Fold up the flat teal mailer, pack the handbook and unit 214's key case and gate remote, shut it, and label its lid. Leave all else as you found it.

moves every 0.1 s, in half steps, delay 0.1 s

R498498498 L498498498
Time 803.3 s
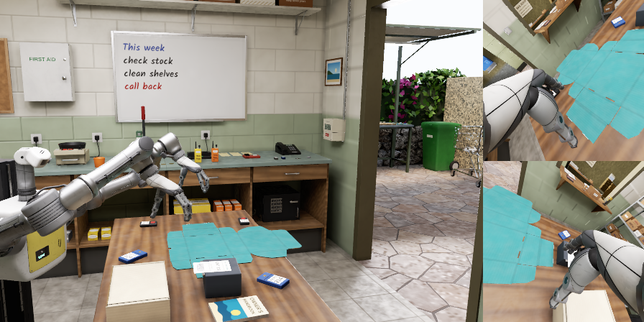C510 R441601574500600500599500483104t509490633i525612635m507613635r489613631e368579510 L445606685500600500401500517104t509510633i525388635m506387635r489387631e374604749

R498496498 L498494498
R498488498e502492502 L498486498e504492498
R496476498e502480500 L496476498e502480498
R496464498e502468500 L496464500e502468500
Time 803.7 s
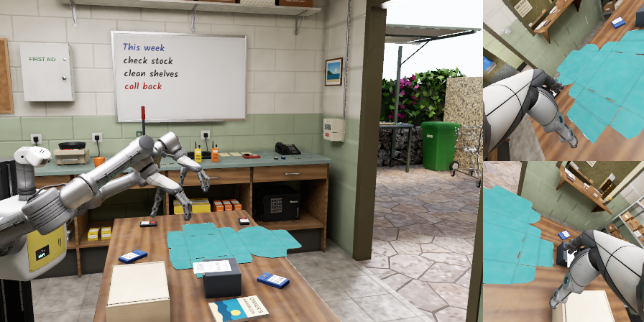C510 R441599574500600500599500483104t509490633i525612635m507613635r489613631e368578511 L445604685500600500401500517104t509510633i525388635m506387635r489387631e374603748

R496456498e502462502 L496456500e504460498
R498448498e502456504 L498446498e506456494
R498446498e502456506 L498444498e508456494
R498454498e502460502 L498452498e506460496
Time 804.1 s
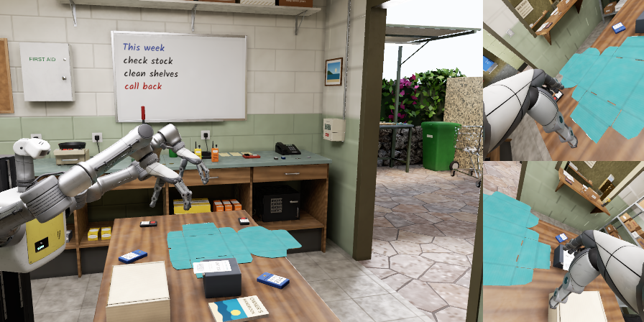C510 R441590573500600500599500483104t509490633i525612635m507613635r489613631e368569511 L445595685500600500401500517104t509510633i525388635m506387635r489387631e374595748

R496456500e504460502 L498456498e504460498
R498454500e504458502 L498456498e504458498
R498450498e502456502 L496450498e504456496
R496454498e502458502 L496452498e504458496
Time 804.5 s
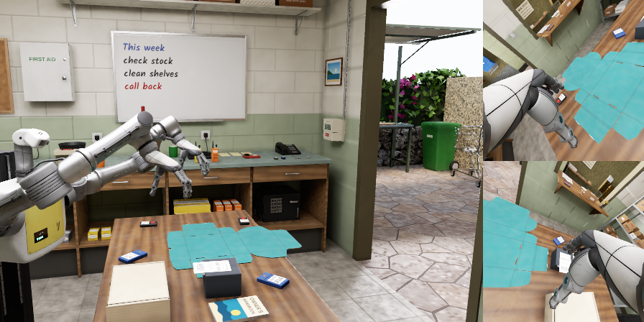C510 R441580574500600500599500483104t509490633i525612635m507613635r489613631e368560511 L445585685500600500401500517104t509510633i525388635m506387635r489387631e374586748

R496458498e502462500 L496456498e504462498
R498458498e504460502 L498458498e504460498
R498454498e502458502 L498454498e504458498
R496454498e502460502 L498452498e504458496
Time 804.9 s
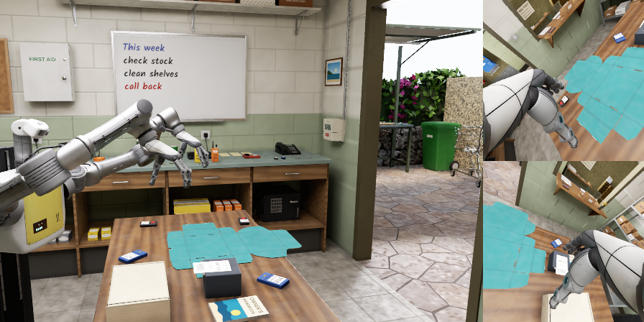C510 R441571574500600500599500483104t509490633i525612635m507613635r489613631e368551511 L445576685500600500401500517104t509510633i525388635m506387635r489387631e374576748

R496458498e502462502 L496456498e504462498
R498460498e504464502 L496458498e504464498
R498456498e504460502 L498456500e504462498
R496454498e502458502 L498454498e504458498
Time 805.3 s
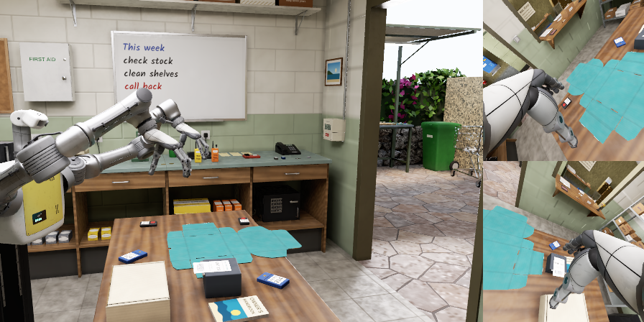C510 R441562574500600500599500483104t509490633i525612635m507613635r489613631e368542511 L445567685500600500401500517104t509510633i525388635m506387635r489387631e374568748

R496456498e502460502 L496456498e504460498
R496458498e504462502 L496458498e504462498
R498458498e504462502 L498458498e504460498
R498462500e504464500 L498462498e502462498
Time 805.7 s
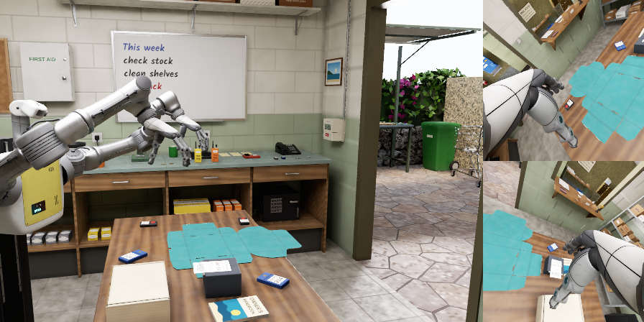C510 R441553573500600500599500483104t509490633i525612635m507613635r489613631e368533511 L445559685500600500401500517104t509510633i525388635m506387635r489387631e374559748

R498472498e504470500 L496470498e502468500
R496482498e502482500 L496480498e502482500
hold
hold
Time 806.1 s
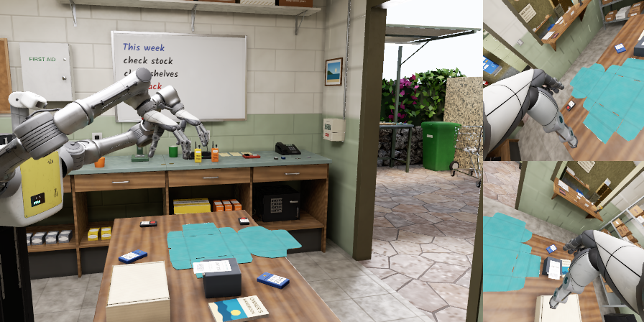C510 R441549574500600500599500483104t509490633i525612635m507613635r489613631e368526510 L445554685500600500401500517104t509510633i525388635m506387635r489387631e374552749

R498498498
hold
hold
R496496498
R496490498e504494502 L496490498e504494496
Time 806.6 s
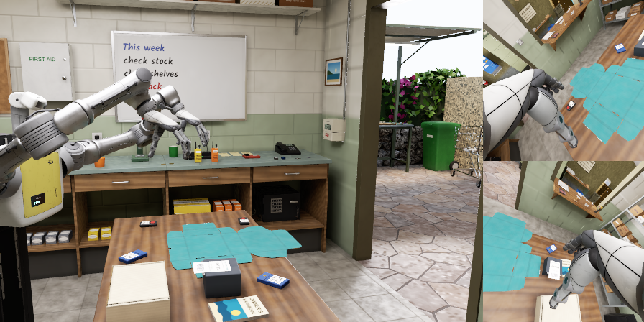C510 R441549574500600500599500483104t509490633i525612635m507613635r489613631e368526510 L445554685500600500401500517104t509510633i525388635m506387635r489387631e374552749

R498480498e504484502 L498478498e504484496
R498468498e504472502 L498466498e504472496
R496458498e502464502 L496458498e506464496
R496448498e502458504 L496448498e506458494
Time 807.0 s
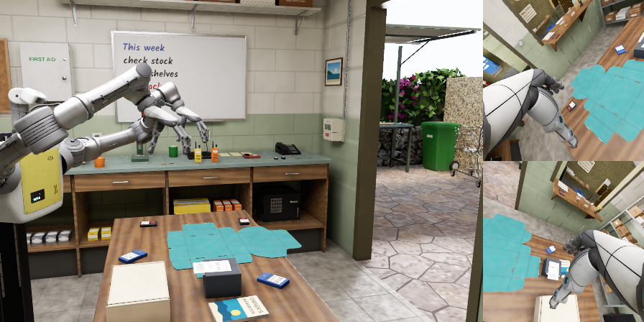C510 R441544574500600500599500483104t509490633i525612635m507613635r489613631e368523510 L445549685500600500401500517104t509510633i525388635m506387635r489387631e374548749

R496446498e502458504 L496446498e508458494
R496450498e502458504 L496448498e508458494
R498456498e502460502 L498456498e506462496
R498458498e502462502 L498458498e504462498
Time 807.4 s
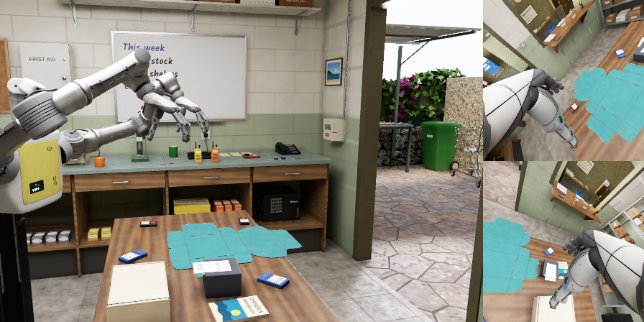C510 R441534574500600500599500483104t509490633i525612635m507613635r489613631e368513511 L445538685500600500401500517104t509510633i525388635m506387635r489387631e374539748

R496456498e504462502 L498456498e504462496
R496458498e504462502 L496456498e504460498
R496456498e504460502 L496456498e504460498
R496454498e502458502 L496454498e504458498
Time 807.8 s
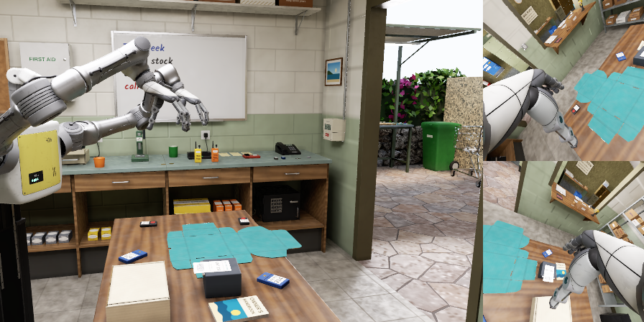C510 R441525574500600500599500483104t509490633i525612635m507613635r489613631e368505511 L445530685500600500401500517104t509510633i525388635m506387635r489387631e374530748

R496452498e502458502 L496452498e506458496
R496454498e502458502 L496452498e506460496
R498454498e504458502 L496454498e506460496
R498456498e504458502 L498454498e504458496
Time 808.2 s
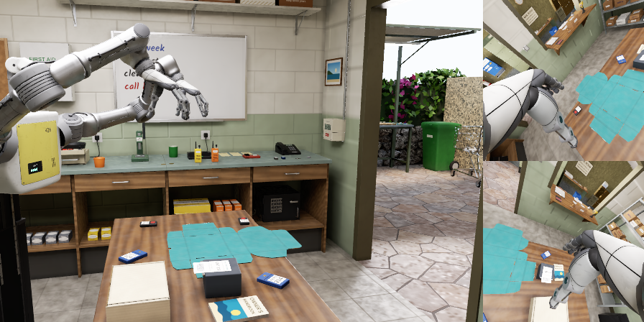C510 R441515574500600500599500483104t509490633i525612635m507613635r489613631e368495511 L445520685500600500401500517104t509510633i525388635m506387635r489387631e374521748

R496454498e504460502 L498454498e504458496
R496454498e502460502 L496454498e506458496
R496456498e502460502 L496456498e504460496
R496458498e502462502 L496456498e506462496
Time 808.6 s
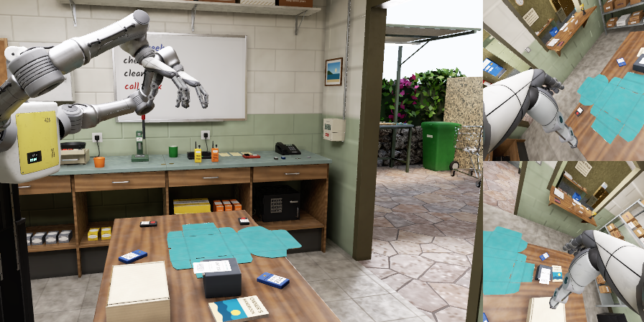C510 R441506574500600500599500483104t509490633i525612635m507613635r489613631e368486511 L445511685500600500401500517104t509510633i525388635m506387635r489387631e374511748

R496458498e504462502 L496456498e506462496
R498460498e504462500 L496460498e504462498
R498468498e504466498 L496468498e502464500
R496480496e504480500 L496478498e502476500
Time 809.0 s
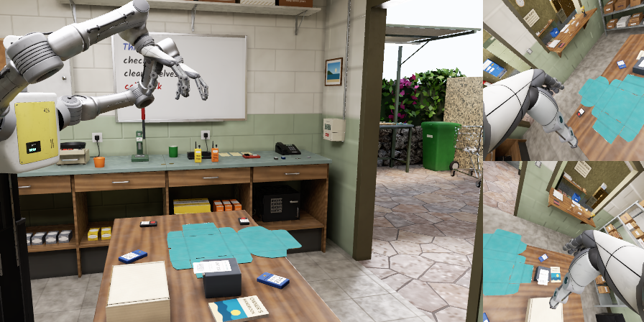C510 R441498574500600500599500483104t509490633i525612635m507613635r489613631e368477511 L445503685500600500401500517104t509510633i525388635m506387635r489387631e374503748

R496490496
hold
hold
hold
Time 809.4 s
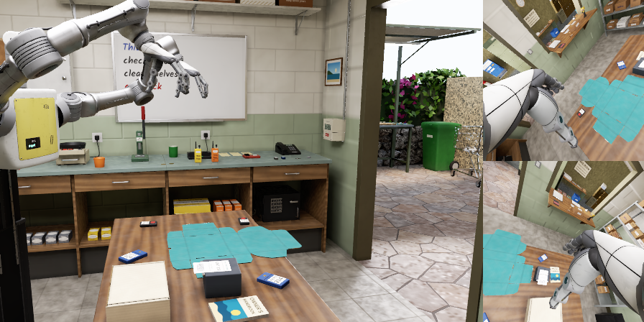C510 R441496574500600500599500483104t509490633i525612635m507613635r489613631e368474510 L445502685500600500401500517104t509510633i525388635m506387635r489387631e374499749

hold
hold
B504500502
R496498498 B512499505
B521498508
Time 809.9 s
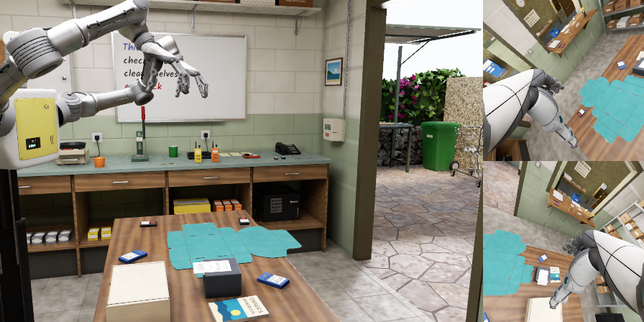C510 R441496574500600500599500483104t509490633i525612635m507613635r489613631e369474510 L445501685500600500401500517104t509510633i525388635m506387635r489387631e374499749

B529497511
B536497514
B542497517
B546497519
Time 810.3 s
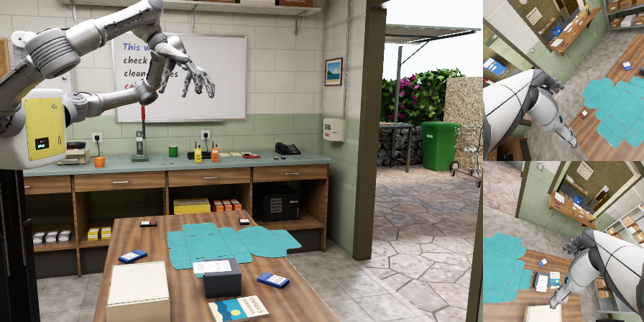C510 R454496576500600500599500486104t509490633i525612635m507613635r489613631e383474511 L454502687500600500401500514104t509510633i525388635m506387635r489387631e381500748

L494496500 B548497520
B549496520
B548496519
B545497518
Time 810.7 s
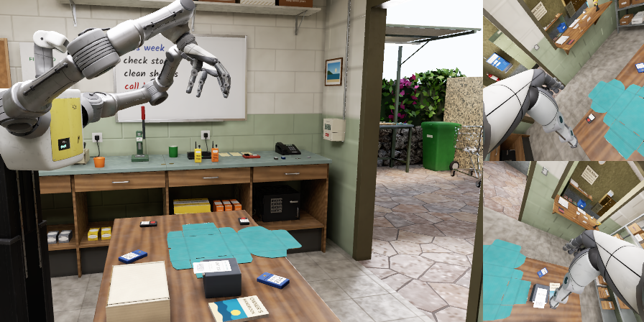C510 R476496581500600500600500492104t509490633i525612635m507613635r489613631e409474512 L469501693500600500400500508104t509510633i525388635m506387635r489387631e393499750

B541497516
B535497514
B528498512
B520499508
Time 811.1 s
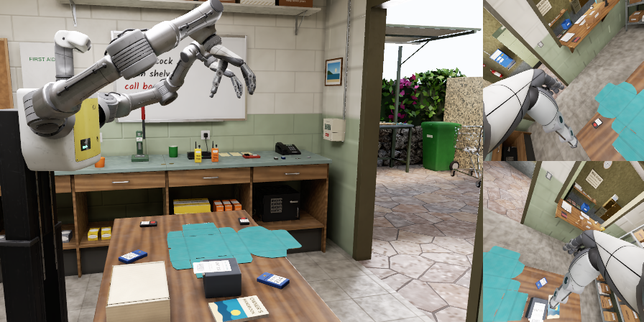C510 R495497586500600500600500497104t509490633i525612635m507613635r489613631e430474514 L483502697500600500400500503104t509510633i525388635m506387635r489387631e403499751

B512499505
hold
hold
hold
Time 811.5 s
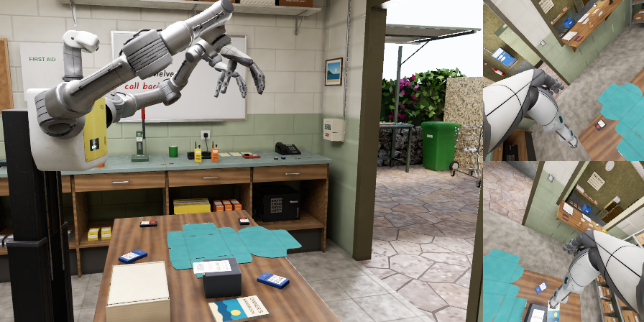C510 R501496589500600500600500498104t509490633i525612635m507613635r489613631e438474515 L487501700500600500400500502104t509510633i525388635m506387635r489387631e406499751

hold
hold
hold
hold
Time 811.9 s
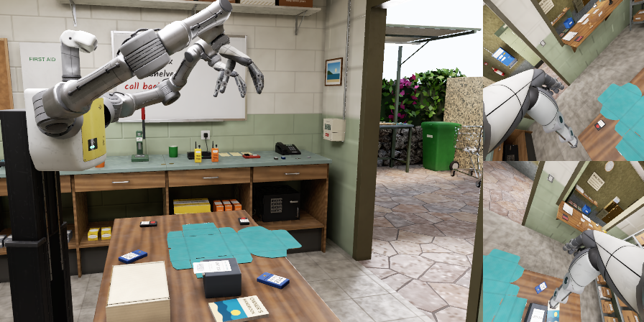C510 R500496589500600500600500498104t509490633i525612635m507613635r489613631e438474515 L486501699500600500400500502104t509510633i525388635m506387635r489387631e407499751

hold
hold
Lm500501500
Li498500500m499513501r500507501
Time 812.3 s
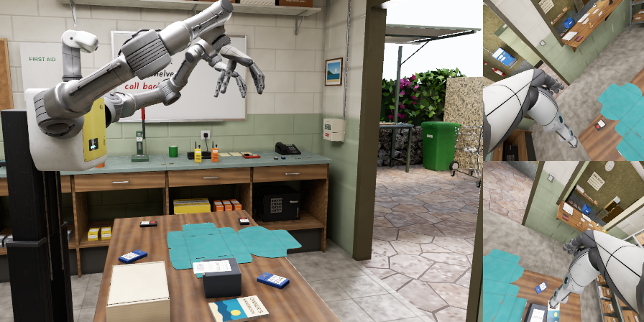C510 R500496589500600500600500498104t509490633i525612635m507613635r489613631e438474515 L487501699500600500400500502104t509510633i525388635m506387635r489387631e407499751

R500500498 L500500498i495500500m499546486r499535497
Li493500500m499557464r499565471
Li494500499m501547451r500558448
Lm501521463r500531446
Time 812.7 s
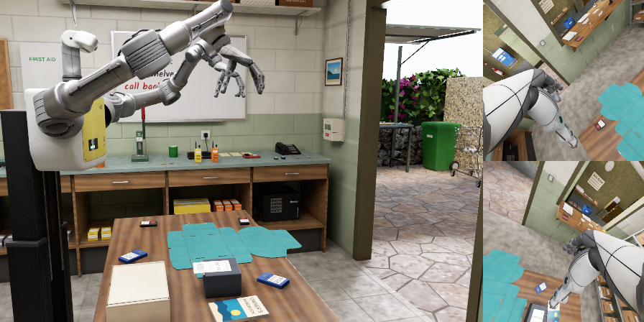C510 R501496589500600500600500498104t509490633i525612635m507613635r489613631e438474515 L487502699500600500400500502084t509510633i520388635m506432621r489426626e407499751

Lm501506484
Lm501502493r501500489
Lm500500495r501500497
Rm500499500
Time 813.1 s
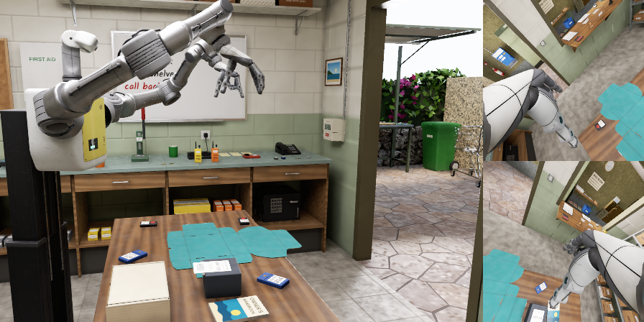C510 R500496589500600500600500498104t509490633i525612635m507613635r489613631e438474515 L487501699500600500400500502071t509510633i517392636m507453585r489457573e407499751

Ri498500500m499487501r500493501
Ri495500500m498454486r499465497
Ri493500499m499443464r500435471
Ri494500499m501453451r500443448
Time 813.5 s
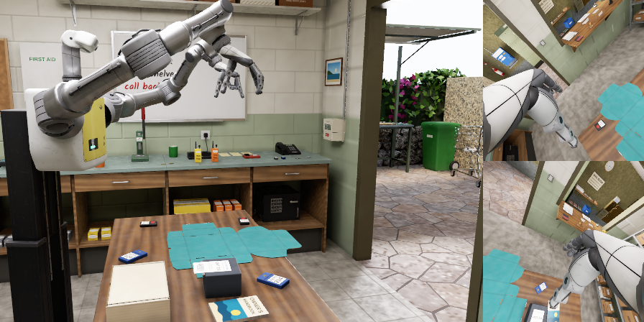C510 R501496589500600500600500498097t509490633i523612635m505594634r488601632e438474515 L487502699500600500400500502071t509510633i517392636m506453580r489457572e407499751

Rm502479463r503470446
Rm501494483r501494468
Rm501498493
Rm500500495
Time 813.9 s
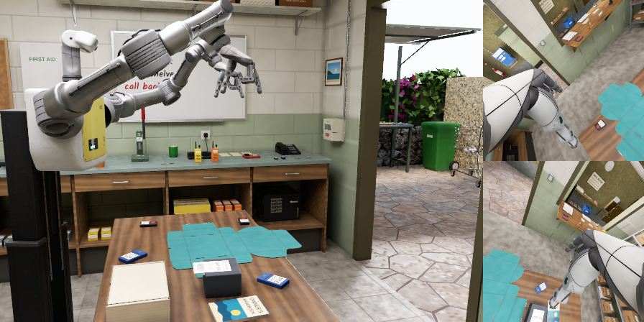C510 R501496589500600500600500498074t509490633i517612634m507547585r489544575e438474515 L487502699500600500400500502071t509510633i517392636m506453580r489457572e407499751

Rr500500499
hold
R494500498
R492502504504500502500
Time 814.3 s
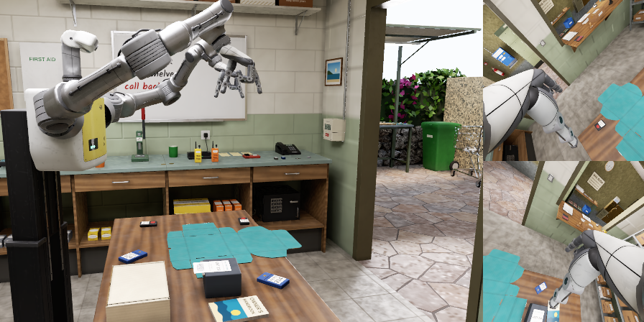C510 R501496589500600500600500498074t509490633i517612634m507547580r489544572e438474515 L487502699500600500400500502071t509510633i517392636m506453580r489457572e407499751

R488506512512498506500
R482512522520498510500e506518496
R474516530526498514500e506520494
R466516538534498520500e508526492
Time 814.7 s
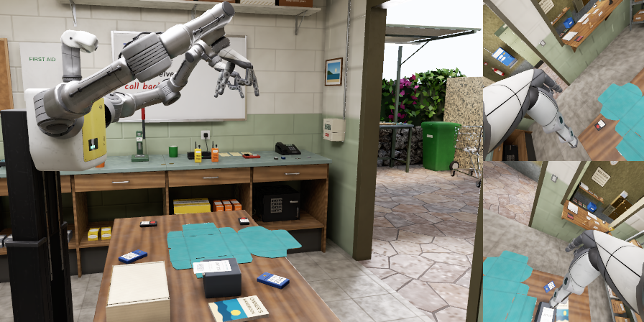C510 R498498593495599510600505499074t509490633i517612634m507547580r489544572e439476514 L487502699500600500400500502071t509510633i517392636m506453580r489457572e407499751

R458512546540498526500e508534490
R451508553548500529500e508540486
R445500555554502537500e508546484
R441486555560506545500e508550482
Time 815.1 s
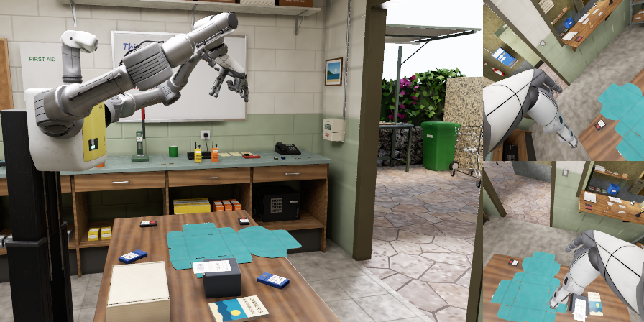C510 R488501605476589538597524504074t509490633i517612634m507547580r489544572e440482512 L487502699500600500400500502071t509510633i517392636m506453580r489457572e407499751

R439472553565508553500e508558482
R438454545569510561500e506562480
R444436533573512571500e502566476
R456420516573514579500e500568476
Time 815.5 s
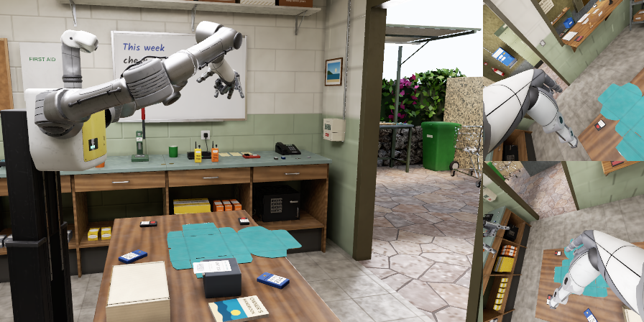C510 R475492617452548573581556517074t509490633i517612634m507547580r489544572e441492507 L487502699500600500400500502071t509510633i517392636m506453580r489457572e407499751

R474408496573516589500e496574472
R496398474573516599500e494576474
R521398452571516609500e492582474
R547408430569512617500e490582476
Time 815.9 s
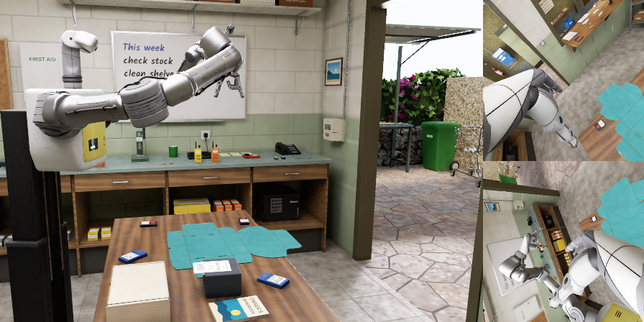C510 R472470616455474585537581545074t509490633i517612634m507547580r489544572e439505501 L487502699500600500400500502071t509510633i517392636m506453580r489457572e407500751

R569426419567508625500e486580478
R587454425561500637500e488572486
R597492451554488649500e494568500
R598534489548478660500e504560514
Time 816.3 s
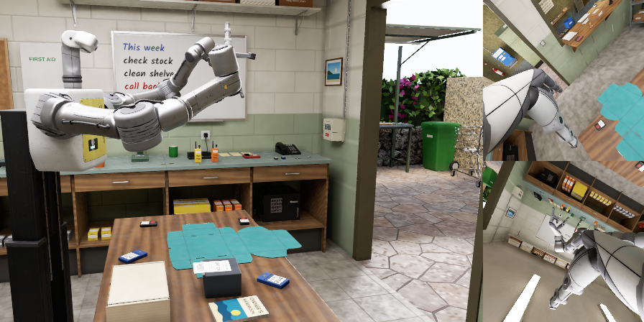C510 R490454601512423563469557576074t509490633i517612634m507547580r489544571e436519496 L487501699500600500400500502071t509510633i517392636m506453580r489457572e407500751

R594576523542468670500e508556522
R581612549536460672500e510548526
R561644567530458674500e510546528
R539674578524462670500e508546528
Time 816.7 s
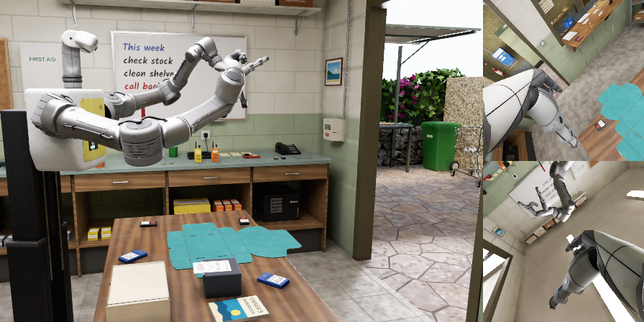C510 R512474606573466559432468566074t509490633i517612634m507547580r489544571e437529499 L487502699500600500400500502071t509510633i517392636m506453580r489457572e407499751

R523710580508476660500e506544528
R509738572483492630500e506540528
R497742552461504592500e504536524
R478734530445502565500e504528522
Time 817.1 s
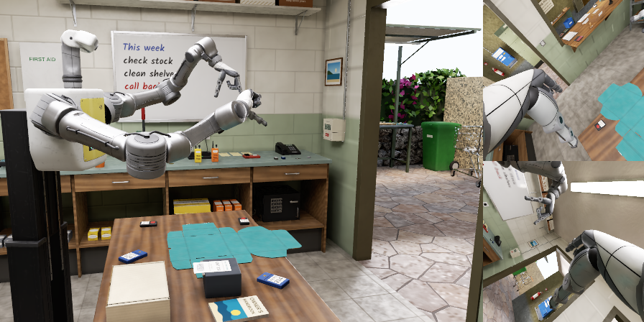C510 R516521622561542567487422561074t509490633i517612634m507547580r489544571e438538504 L487502699500600500400500502071t509510633i517392636m506453580r489457572e407499751

R462718510439498551500e504522520
R444696499440492541500e504518518
R430676489442486537500e504518520
R422650481448482533500e504514518
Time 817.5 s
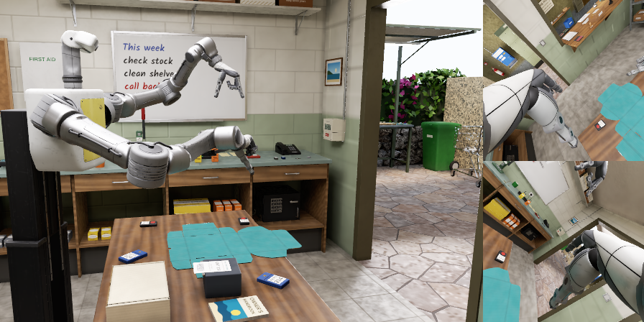C510 R507568624539583541507453588074t509490633i517612634m507547580r489544571e438545508 L487502699500600500400500502071t509510633i517392636m506453580r489457572e407500751

R420626479454480530500e504512518
R422606475460480528500e504514518
R428584475466480524500e504512518
R436566477472482520500e504510516
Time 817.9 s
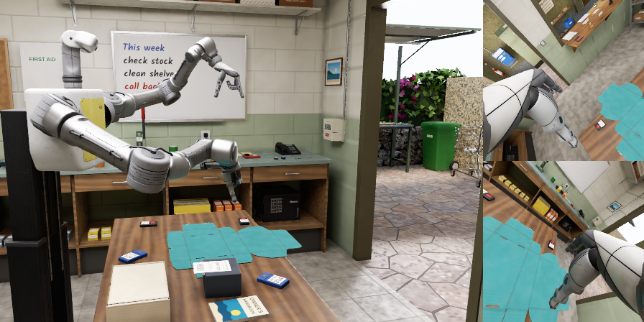C510 R491595618516597516500484599074t509490633i517612634m507547580r489544571e438549511 L487502699500600500400500502071t509510633i517392636m506453580r489457572e407499751

R448548481478484516500e504506514
R460534484484488512500e502506510
R474520488490492508500e502504510
R484510492
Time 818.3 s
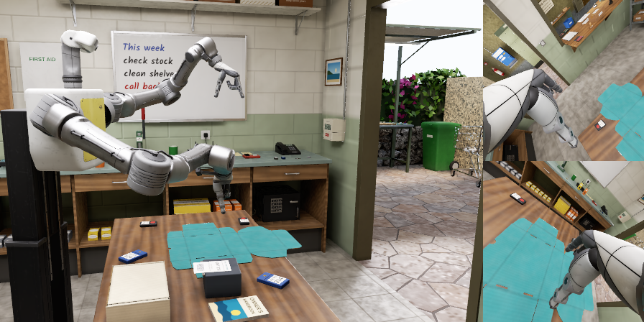C510 R480605614505600503490498600074t509490633i517612634m507547580r489544571e438551512 L487502699500600500400500502071t509510633i517392636m506453580r489457572e407499751

R494502496498498502500
hold
hold
hold
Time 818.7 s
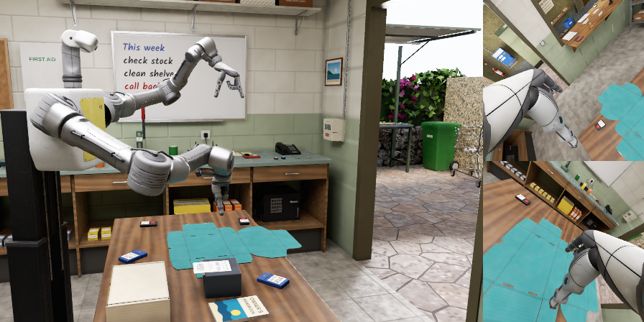C510 R479606613503600501489499599074t509490633i517612634m507547580r489544571e438551513 L487502699500600500400500502071t509510633i517392636m506453580r489457572e407499751

hold
hold
R496496496
hold
R496496498
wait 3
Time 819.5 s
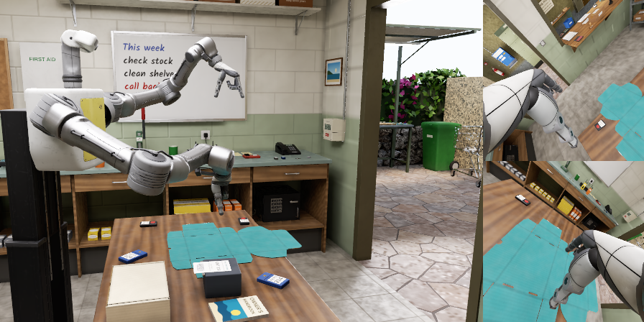C510 R479605613503600501489499599074t509490633i517612634m507547580r489544571e438551513 L487502699500600500400500502071t509510633i517392636m506453580r489457572e407499751

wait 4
L500506496
L508526494504498502500
L520554494508494504500e526536490
L532584490510492504500e538558484
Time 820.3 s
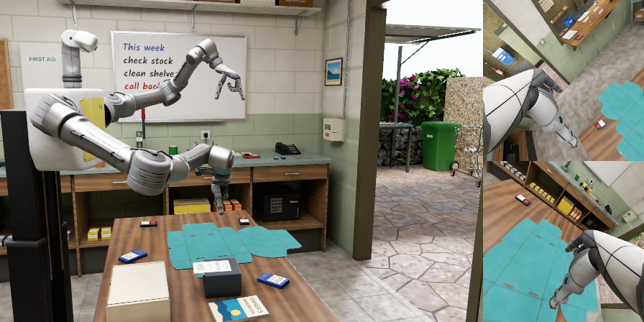C510 R479605613503600501489499599074t509490633i517612634m507547580r489544571e438551513 L488505699499600501400499501071t509510633i517392636m506453580r489457572e407500751

L538612484514492504500e542572480
L536638478516492504500e544588474
L528660470518490504500e542608468
L516680460518490502500e534630462
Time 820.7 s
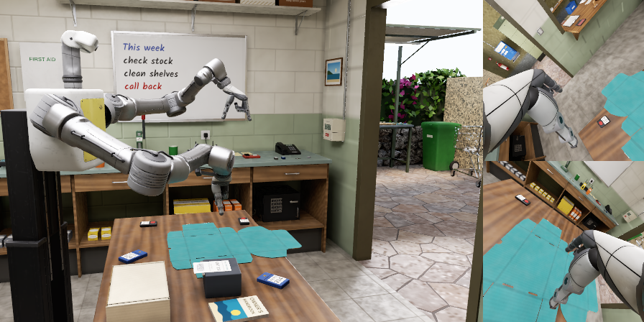C510 R479606613503600501489499599074t509490633i517612634m507547580r489544571e438551513 L496531697495599511400495494071t509510633i517392636m506453580r489457572e415514747

L497692448518492500500e522646456
L477698432516496498500e507658448
L455696418512496494500e489666440
L431686407508496490500e467670432
